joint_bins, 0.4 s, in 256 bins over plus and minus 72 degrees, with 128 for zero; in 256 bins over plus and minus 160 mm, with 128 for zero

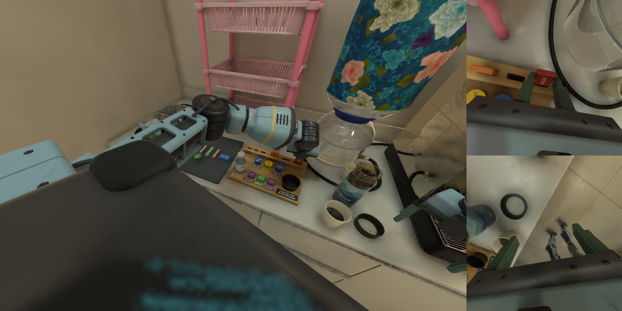R joints 89 43 -77 102 86 -98 92, 450 -216 161, 0 0 -100, -56 -83 0, 100. L joints 94 19 -104 71 60 -60 80, 647 131 86, 55 6 -83, 24 -97 9, 33. Torso joints 519. Base. Head 39 43. Camera 73 51 549, 57 45 -68, 62 -78 0

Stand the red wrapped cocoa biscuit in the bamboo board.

128 128 128 128 128 128 128 232 127 128 128 127 128 129 127 71 128 128 128 128 128 128
